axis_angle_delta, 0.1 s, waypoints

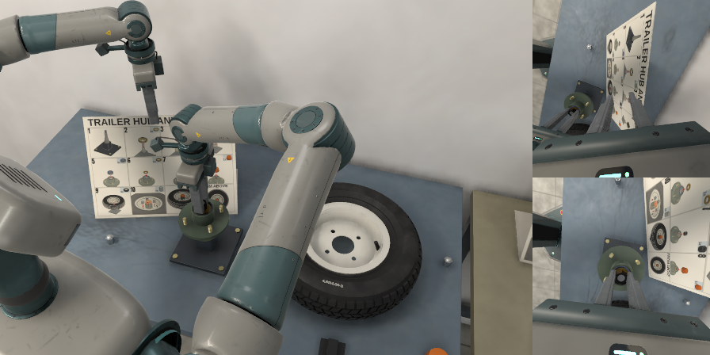R 535 112 185, 0 0 -100, 96 27 0, 25. L 637 318 322, -1 0 -100, 73 68 0, 37. Base. Camera -66 -404 1086, 61 33 -72, 49 -87 1

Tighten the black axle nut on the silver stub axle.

right position: 0.1 -0.1 0.1; rotation: -0.15 0.06 -0.99 3.0; gripper: 3.2
left position: 0.0 -0.1 0.0; rotation: -0.16 0.23 -0.96 0.5
base: 0.0 0.0 0.0
